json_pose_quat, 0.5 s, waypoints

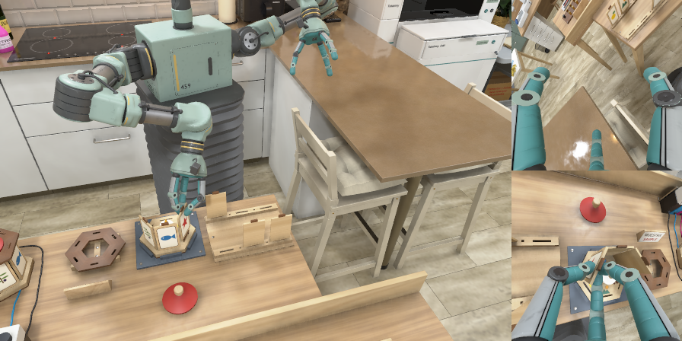R 518 -238 118, 45 -43 -78, -71 -71 -1, 0, tips 0 -11 146, 5 4 145, -5 3 146. L 356 309 337, 66 -23 -71, -49 -85 -18, 142, tips 0 82 147, 71 -41 147, -71 -41 147. Camera 1199 -444 808, -66 41 -63, 52 86 2
{"right": {"position": [0.518, -0.238, 0.118], "rotation": [0.119, 0.872, -0.362, 0.307], "gripper": 0.000, "thumb": [0.000, -0.011, 0.146], "index": [0.005, 0.004, 0.145], "middle": [-0.005, 0.003, 0.146]}, "left": {"position": [0.356, 0.309, 0.337], "rotation": [0.015, 0.884, -0.272, 0.380], "gripper": 0.142, "thumb": [0.000, 0.082, 0.147], "index": [0.071, -0.041, 0.147], "middle": [-0.071, -0.041, 0.147]}}

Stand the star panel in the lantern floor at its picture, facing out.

{"right": {"position": [0.518, -0.238, 0.102], "rotation": [0.119, 0.874, -0.358, 0.307], "gripper": 0.023, "thumb": [0.000, 0.011, 0.133], "index": [-0.021, -0.012, 0.124], "middle": [0.020, -0.012, 0.124]}, "left": {"rotation": [0.014, 0.884, -0.271, 0.380]}}
